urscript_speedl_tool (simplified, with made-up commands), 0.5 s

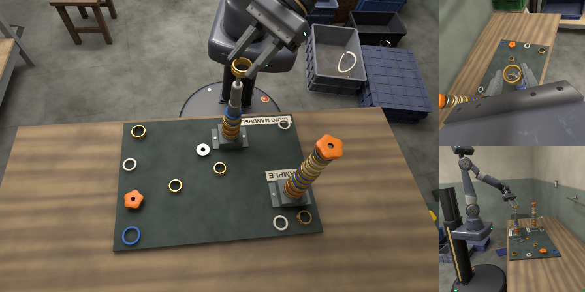R 61 378 382, -61 64 -47, -61 0 79, 41. Base. Camera 674, 4 88 47, 100 -4 0

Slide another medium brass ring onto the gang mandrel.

speedl(in_tool([-0.111, -0.002, 0.104, 0.00, 0.00, 0.00]), a=5)
rq_move(186)
set_base([0.000, 0.000, 0.000])
